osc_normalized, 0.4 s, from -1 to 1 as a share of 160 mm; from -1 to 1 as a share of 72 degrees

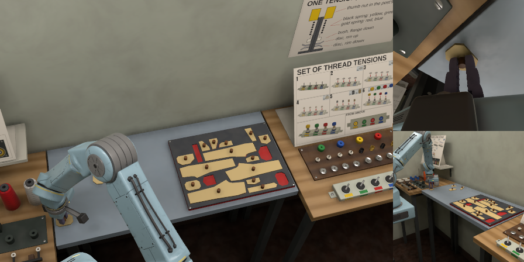R 501 287 19, 0 0 -100, 87 -50 0, 10. Base. Camera -263 146 1343, 59 -22 -78, -29 -95 5

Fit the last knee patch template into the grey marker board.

[-0.003, -0.026, 0.149, 0.000, 0.001, -0.007, 0.99, 0.000, 0.000, 0.000]
